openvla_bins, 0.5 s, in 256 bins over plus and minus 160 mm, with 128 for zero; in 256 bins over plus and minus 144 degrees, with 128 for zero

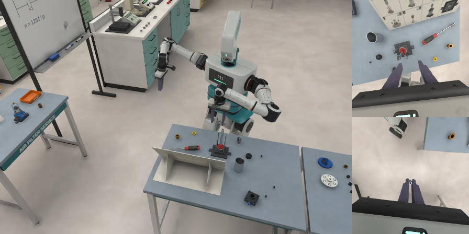R -116 -214 1916, -10 72 68, -36 62 -70, 9. L 264 32 1631, 4 72 69, -92 -24 30, 56. Base. Camera 1348, -3 -76 -65

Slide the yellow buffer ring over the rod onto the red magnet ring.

127 127 129 128 128 128 1 66 126 220 127 136 136 112 128 128 128
